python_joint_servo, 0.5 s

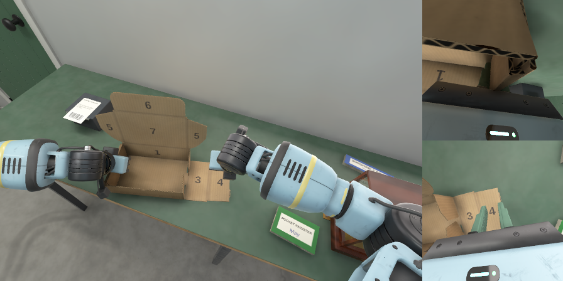R joints 80 60 -86 119 55 -74 -112, 447 -282 943, 36 -2 -93, -8 -100 0, 24. L joints 79 25 -99 103 32 -75 84, 488 73 884, 56 -2 -83, 10 99 5, 11. Torso joints 506. Base. Camera 138 -201 1500, 59 -4 -80, 2 -100 6
right.servo_j([1.397, 1.042, -1.507, 2.072, 0.960, -1.293, -1.956])
right.gripper.move(0.024)
left.servo_j([1.387, 0.441, -1.724, 1.802, 0.567, -1.301, 1.459])
left.gripper.move(0.011)
torso.move(0.506)
base.move(0.000, 0.000, 0.000)

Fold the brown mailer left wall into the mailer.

right.servo_j([1.406, 0.963, -1.511, 1.693, 1.328, -1.360, -2.313])
right.gripper.move(0.000)
left.servo_j([1.386, 0.426, -1.770, 1.772, 0.537, -1.287, 1.480])
left.gripper.move(0.021)
torso.move(0.504)
